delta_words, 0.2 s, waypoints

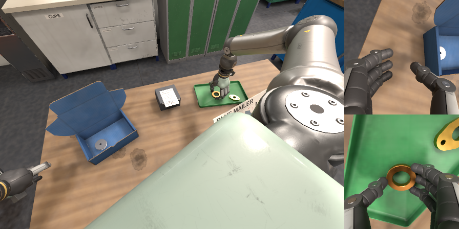R 269 698 593, 1 100 -2, 63 -2 -78, 47, tips 0 -33 144, 23 24 146, 0 32 146, -23 21 145. L -485 578 124, -11 84 53, 84 -21 51, 31, tips 0 25 145, 23 -23 147, 0 -24 147, -23 -24 146. Base. Head -39 57. Camera 721, 0 84 54, 100 0 0

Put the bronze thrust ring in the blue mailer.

R left 2 up 26 tipaway 0 close 15t500519496i500491498m500485497r500496499 L right 1 away 1 close 1t500500499i500500500m500500500r500499500 B500500500 E501500
